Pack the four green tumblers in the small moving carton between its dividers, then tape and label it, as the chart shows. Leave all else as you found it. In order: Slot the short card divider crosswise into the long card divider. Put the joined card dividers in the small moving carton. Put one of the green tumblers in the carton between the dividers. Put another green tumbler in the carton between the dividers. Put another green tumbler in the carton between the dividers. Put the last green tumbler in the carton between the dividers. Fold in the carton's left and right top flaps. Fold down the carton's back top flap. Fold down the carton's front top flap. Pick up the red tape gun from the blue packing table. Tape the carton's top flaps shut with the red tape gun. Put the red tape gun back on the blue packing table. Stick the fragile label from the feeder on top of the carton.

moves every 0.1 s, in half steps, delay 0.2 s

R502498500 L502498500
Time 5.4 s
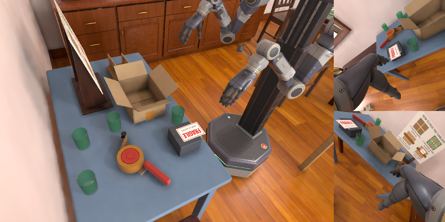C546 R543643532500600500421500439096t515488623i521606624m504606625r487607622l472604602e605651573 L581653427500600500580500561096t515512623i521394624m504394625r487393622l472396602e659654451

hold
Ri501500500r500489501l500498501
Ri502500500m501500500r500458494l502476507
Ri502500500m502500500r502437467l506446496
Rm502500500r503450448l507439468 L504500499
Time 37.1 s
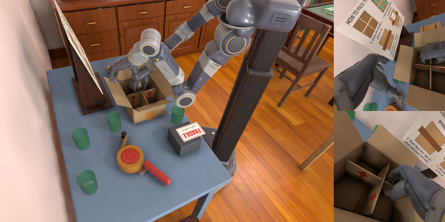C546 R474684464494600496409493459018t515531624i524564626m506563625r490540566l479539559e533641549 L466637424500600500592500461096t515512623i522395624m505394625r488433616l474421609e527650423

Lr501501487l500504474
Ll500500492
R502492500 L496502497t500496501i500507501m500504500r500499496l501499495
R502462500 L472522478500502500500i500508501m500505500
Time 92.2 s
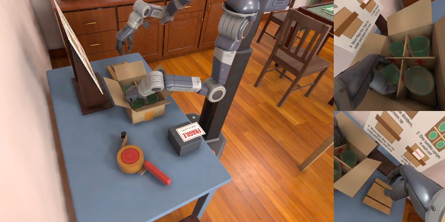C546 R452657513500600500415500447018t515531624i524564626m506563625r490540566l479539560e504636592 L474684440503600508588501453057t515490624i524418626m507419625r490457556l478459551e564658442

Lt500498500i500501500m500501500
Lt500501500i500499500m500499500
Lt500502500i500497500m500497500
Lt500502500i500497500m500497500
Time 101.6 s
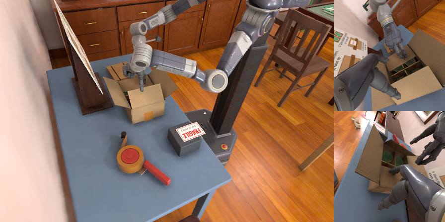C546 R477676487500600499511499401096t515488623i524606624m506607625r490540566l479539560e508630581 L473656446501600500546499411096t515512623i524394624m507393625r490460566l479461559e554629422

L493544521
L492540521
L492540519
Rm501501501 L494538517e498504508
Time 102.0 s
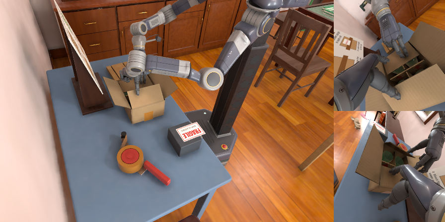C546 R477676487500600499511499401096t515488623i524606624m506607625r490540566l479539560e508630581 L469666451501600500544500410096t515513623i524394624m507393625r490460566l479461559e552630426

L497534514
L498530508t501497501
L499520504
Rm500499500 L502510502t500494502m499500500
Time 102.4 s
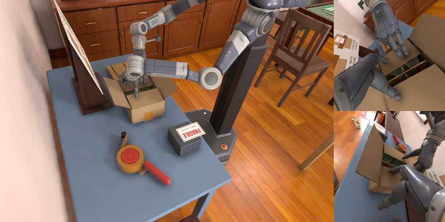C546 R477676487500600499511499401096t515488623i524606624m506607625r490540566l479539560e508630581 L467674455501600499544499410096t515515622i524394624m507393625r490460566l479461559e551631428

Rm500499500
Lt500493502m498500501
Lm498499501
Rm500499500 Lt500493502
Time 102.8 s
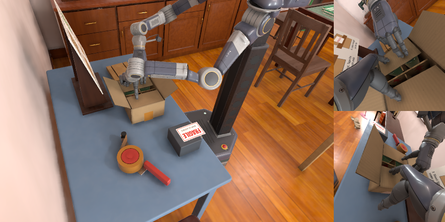C546 R477676487500600499511499401096t515488623i524606624m506607625r490540566l479539560e508630580 L467675455500600500544500410096t515516622i524394624m507394624r490460566l479461559e551632429

Rm500498500
R499496506 Lt501494502
R496458511 Lt501494502m498498501
R494416517e478466516 Lt501494502
R511406527496506501500e489472532 Lm497498501
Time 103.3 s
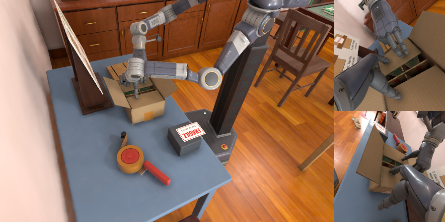C546 R477675487500600500511500401096t515488623i524606624m506606625r490540566l479539560e508630581 L467675455499600501544501410096t515512623i524394624m507394625r490460566l479461559e551632429

R534420534492514500500m500501500e514494550 L502510502
R563454542488522499500e548528561
R586488547484528501500e586558567
R596504547483530503500e616574561 Lt500496501m497497500
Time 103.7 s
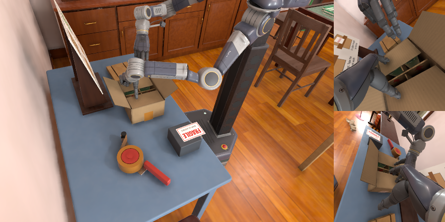C546 R482656493499600495503495400096t515488623i524606624m506606625r490540566l479539560e507626588 L467675455499600501544501410096t515511623i524394624m507395625r490460566l479461559e551632429

R597506545483530503500e637572547 Lt500497501
R588504539484528501500e634552541 Lm497496500
R578502535485524501500e612516552
R564518528489518502500e580480566
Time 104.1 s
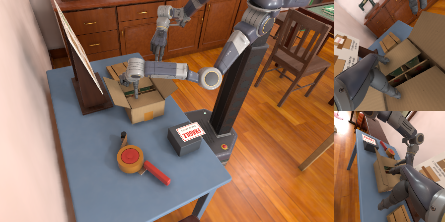C546 R502657503495598482481482404096t515488623i524606624m506607625r490540566l479539560e532640602 L467675455499600501544501410096t515511623i524394624m506395625r490460566l479461559e551632429

R539550518494512499500e554472556 Lt501498500m498495500
R513564507496506497500e533484529
R487550493e506502499 Lt501499500
R466524485e482514480
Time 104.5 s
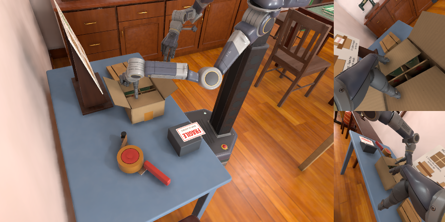C546 R514663507491597476469474409096t515488623i524606624m506607625r490540566l479539560e551639613 L467675455499600501544501410096t515511623i524394624m506394625r490460566l479461559e551631429

R456500478
R451486479m499501500
R451484481m497503500 Lt502499500
R456478478m497502500e463514462 Lt502498500
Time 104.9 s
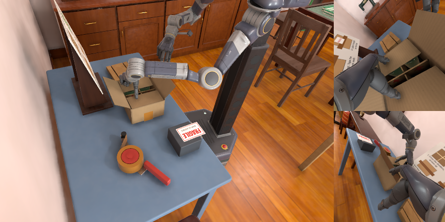C546 R507666504491596474469473409096t515488623i524606624m509605625r490540566l479539560e549641611 L467675455499600501544501410096t514511623i524394624m505394626r490460566l479461559e551632429

R459478479e467514460 Lt502497500
R459482481m498502499e464506468 Lm499496499
R457490481 Lt501497501
R455502480 Lt501497501m499496500
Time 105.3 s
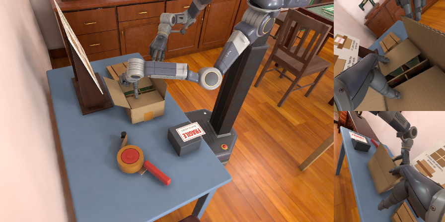C546 R497662499492597476469474409096t515488623i524606624m506605626r490540566l479539560e541644603 L466675455499600501544501410096t516511623i524394624m506394625r490460566l479461559e551632429

R455510480
R457518481m499504499
R461528483
R468536487m498505500
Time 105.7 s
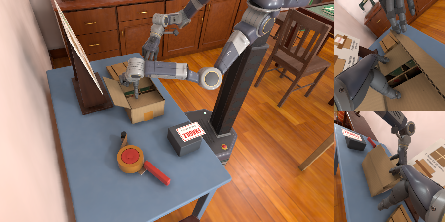C546 R487663495492597476469474409096t515488623i524606624m506604625r490540566l479539560e532643598 L466675455499600501544501410096t516510623i524394624m506393625r490460566l479461559e551632429

R474540488m498506500
R479546492m498506500
R485550495
R493544496
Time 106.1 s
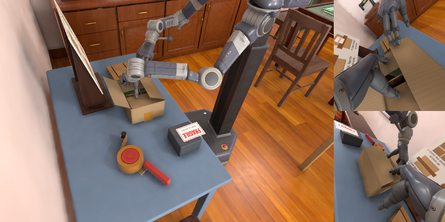C546 R481671491492596475469474409096t515488623i524606624m506607625r490540566l479539560e529642595 L467675455499600501544501410096t516510623i524394624m506393625r490460566l479461559e551632429

Rm499500500
R502508500m499499500
Rm500498500
Rm500497501 Lt500498500
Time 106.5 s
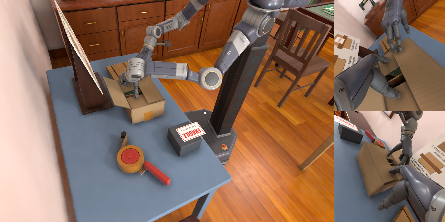C546 R479677491491596475469473409096t515488623i524606624m505611625r490540566l479539560e530644593 L467675455499600501544501410096t516510623i524394624m506393625r490460566l479461559e551632429

Rm500496501
Rm500495501
Rm501495501 Lt500498501
Rm501494501 L502490502m500496500
Rm501494501 L502454500
Rm501493501 L504432489503492496500
L511438468509480496500t500503500m500502500
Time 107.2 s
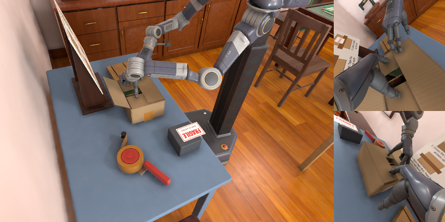C546 R479677490491596475468473409096t515488623i524606624m506609625r490540566l479539560e530644593 L467673455500600500544500410096t515509623i524394624m506391625r490460566l479461559e551631429

Rm500493502 L519460451513472495500t500504499m500504500
L520480445516470493500t500504499
L518494444516470493500
Rm500494501 L517496446516470493500
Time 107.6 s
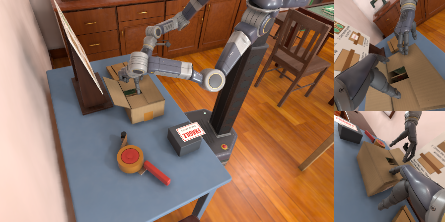C546 R479677491491596475468473409096t515488623i524606624m506607625r490540566l479539560e530644593 L469662448502600508558505419096t516512623i524394624m506393625r490460566l479461559e553631425

Rm500494501 L517496446516468493500e528506483
L518496444516468493500
L518496444516468493500
Rm500494501 L517496446518470494500
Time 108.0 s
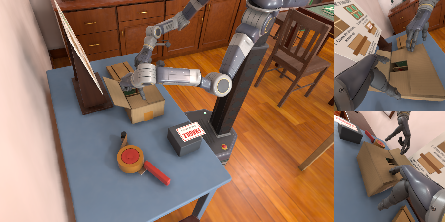C546 R479677490491596475468473409096t515488623i524606624m506607625r490540566l479539560e530644593 L473661436504598521576511436096t515513623i524394624m506393625r490460566l479461559e560633422

R504504503 L517494446516470493500
L520494445516468493500
L520496445516468493500
L519496447516470493500
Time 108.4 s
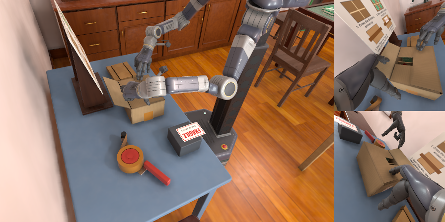C546 R479677490491596475468473409096t515488623i524606624m506607625r490540566l479539560e530644593 L476660424503594535589513457096t515513623i524394624m506393625r490460566l479461559e565635420

L517498450516470493500
Rm500493501 L514504452518470494500
L509516465521474496500
L502530482525478499500
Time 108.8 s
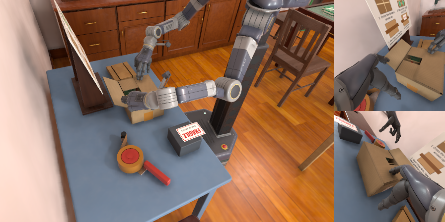C546 R479677490491596475468473409096t515488623i524606624m506607625r490540566l479539560e530644593 L480660412497588547598512482096t515513623i524394624m506393625r490460566l479461559e570636419

L494546501528482502500
L487556514532486505500
L483560521531488507500
L482558527527490508500
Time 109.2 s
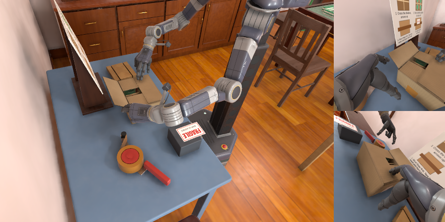C546 R479677490491596475468473409096t515488623i524606624m506606625r490540566l479539560e530644593 L478669410488575565599515502096t515513623i524394624m506393625r490460566l479461559e571639422

L481544533519492506500
L480528537
L480510537
L484492529498498500500e503506507
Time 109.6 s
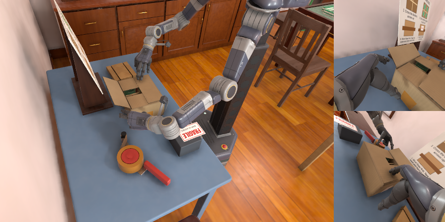C546 R479677490491596474468473409096t515488623i524606624m506606625r490540566l479539560e530644593 L474678416481563575598518510096t515513623i524394624m506393625r490460566l479461559e569641426

L490474520492498498500
L498458512486500497500
L504448511480500496500i501500500
L513444515475500495500i502500500
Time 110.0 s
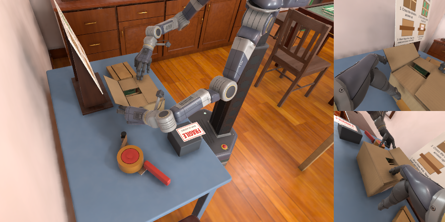C546 R479677490491596474468473409096t515488623i524606624m506606625r490540566l479539560e530644593 L471676421481567572598517510096t515513623i522394624m506393625r490460566l479461559e570643428

L522448521469502493500
Rm501495501 L528454524465504493500i503500500
L533464529465506491500i503500500
L538474533466506489500i503500500
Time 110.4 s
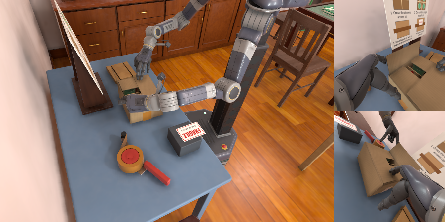C546 R478677490491596474468473409096t515488623i524606624m506606625r490540566l479539560e530644593 L474666423485581557599513507096t515513623i522394624m506393625r490460566l479461559e574645429

Rm501495501 L540486531466506489500
L541498529468508489500
L537508528468508489500i501502501
L533518527466510489500e513506505
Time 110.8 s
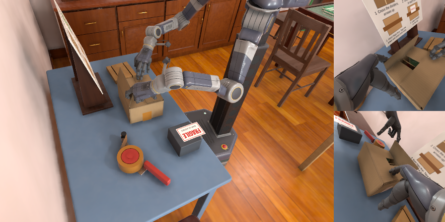C546 R478677491491596474468473409096t515488623i524606624m506606625r490540566l479539560e530644593 L482661429494594534600506501096t515513623i525392623m506393625r490460566l479461559e578647430

L528528524468510489500i501505502
Rm502495501 L520538521473508492500m501501500
L515542515479506493500i501505502
L508542510483504492500
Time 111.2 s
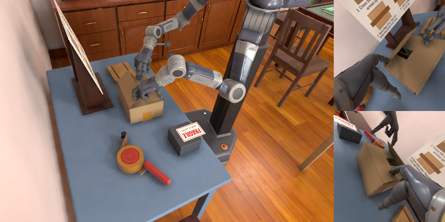C546 R479677491491596475468473409096t515488623i524606624m506606625r490540566l479539560e530644593 L489666432502599510600499495096t515513623i524393624m506393625r490460566l479461559e582649432

L505534507489504494500i500503501
Li500501500
L502510502i499499499
Li499497499m501500501
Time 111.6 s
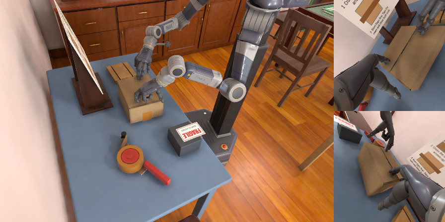C546 R479677491491596474468473409096t515488623i524606624m507606625r490540566l479539560e530644593 L490672434504600499600496493096t515513623i525397625m506394625r490460566l479461559e584651436

Rm501496501
hold
Rm500496501
Lm502500500
hold
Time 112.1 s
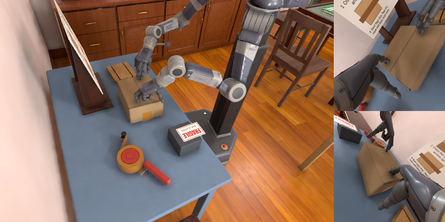C546 R479677491491596474468473409096t515488623i524606624m506606625r490540566l479539560e530644593 L490672434504600499600496493096t516513623i524394624m506394625r490460566l479461559e584652436

hold
hold
Lm501499501
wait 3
R505464524e493486521 L495464497
R509424547502500498500e494478538 L489422494
R518408551502506498500m500498501e500480537 L492400490500498500500
R530414541503514496500 L506404489m499501499
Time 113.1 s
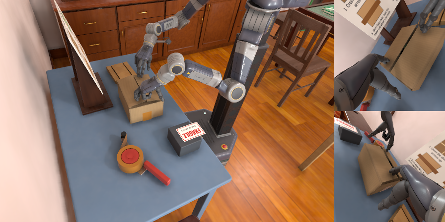C546 R479669495491596475468474409096t515488623i524606624m507603626r490540566l479539560e530642598 L489664433505600499600495493096t516513623i524394624m507393626r490460566l479461559e580649432

R541434519505524495500m500503499 L543430480502494502500
R549458498506532493500 L578458471501488504500
R553474483506536493500m499503499 L595478465501486506500
R550482478506536493500 L593488466501486506500
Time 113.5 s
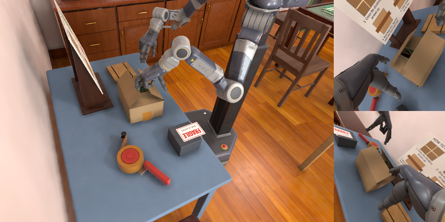C546 R485656501491597479455477414096t515488623i524606624m507604626r490540566l479539560e532641600 L495649430503600500600497497096t516513623i524394624m506394625r490460566l479461559e577645427

R544484477506536493500 L557494481
R534486474506536493500
R523488468506536493500 L500502500
R514488462506536493500
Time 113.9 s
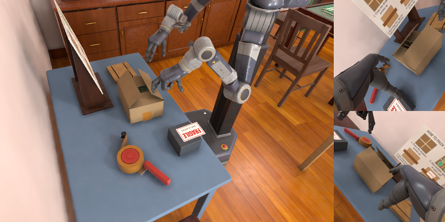C546 R496652496491598485432483429096t515488623i524606624m506606625r490540566l479539560e532646590 L510646425499600500600501504096t516513623i524394624m506394625r490460566l479461559e588651433

R499486457506536493500
R486486450506536493500e436464415
R471486443505536495500e439456411
R460486438503536495500e452454408
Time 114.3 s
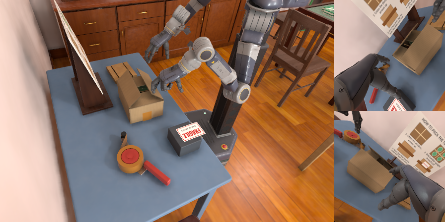C546 R497649488493599492414490450096t515488623i524606624m506606625r490540566l479539560e522644574 L509647424500600500600500504096t516513623i524394624m506394625r490460566l479461559e588651433

R454486435504536493500e462452408
R452484437506536493500
R454484437505536495500
R457486442503532496500
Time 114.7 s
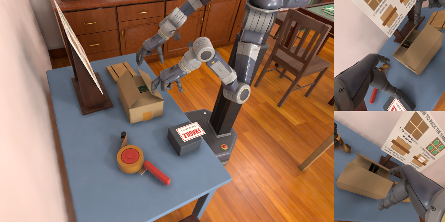C546 R487647474497600497403497476096t515488623i524606624m506606625r490540566l479539560e510634554 L509647424500600500600500504096t516513623i524394624m506394625r490460566l479461559e588651433

R474492466500520498500
hold
R499500504
hold
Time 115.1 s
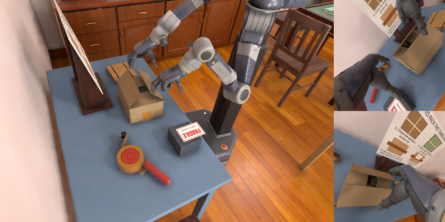C546 R480644463500600500400500495096t515488623i524606624m506606625r490540566l479539560e508624537 L510647424500600500600500504096t516513623i524394624m506394625r490460566l479461559e588651433

hold
hold
hold
R503500505
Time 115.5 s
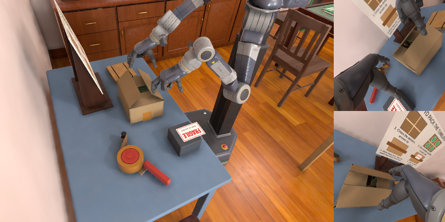C546 R480644464500600500400500495096t515488623i524606624m506606625r490540566l479539560e508624537 L510647424500600500600500504096t516513623i524394624m506394625r490460566l479461559e588651433

hold
hold
hold
hold
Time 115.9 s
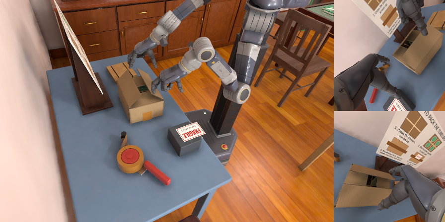C546 R480645464500600500400500495096t515488623i524606624m506606625r490540566l479539560e508625538 L510647424500600500600500504096t516513623i524394624m506394625r490460566l479461559e588651433

hold
B504503503
B512508510
B522515519
B531522527
B539529534
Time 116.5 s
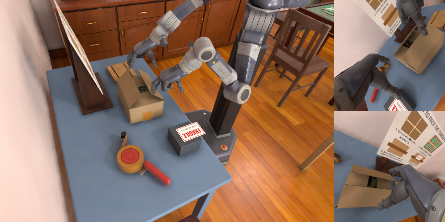C546 R480644461499600499400499494096t515488623i524606624m506606625r490540566l479539560e506625534 L510646422500600500600500505096t516513623i524394624m506394625r490460566l479461559e587651431

B545533539
B549535542
B550537544
B549537544
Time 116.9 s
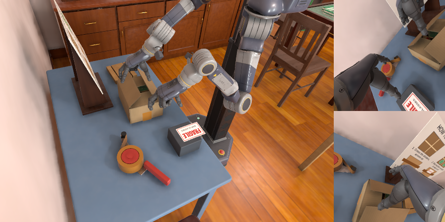C546 R474645432500600499401500484096t515488623i524606624m506606625r490540566l479539560e494625509 L508647396500600500599500515096t516513623i524394624m506394625r490460566l479461559e585651413

B547535542
B543532538
R503498505500500500500 B538527533
B530521527
